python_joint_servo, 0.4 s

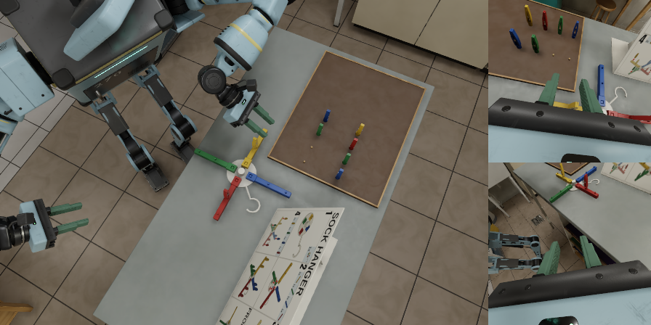R joints 61 64 -5 107 -61 88 -49, 458 -315 171, 11 81 -58, 99 -14 0, 37. L joints 148 38 -120 129 -130 89 120, 540 224 123, 72 32 -61, 42 -91 2, 37. Torso joints 343. Base. Camera 919 -109 1058, -33 21 -92, 61 79 -4
right.servo_j([1.064, 1.114, -0.085, 1.871, -1.057, 1.538, -0.854])
right.gripper.move(0.037)
left.servo_j([2.583, 0.669, -2.098, 2.258, -2.273, 1.558, 2.091])
left.gripper.move(0.037)
torso.move(0.343)
base.move(0.000, 0.000, 0.000)

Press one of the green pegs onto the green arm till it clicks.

right.servo_j([1.066, 1.113, -0.088, 1.870, -1.058, 1.539, -0.854])
left.servo_j([2.519, 0.993, -2.117, 2.236, -2.433, 1.405, 1.841])
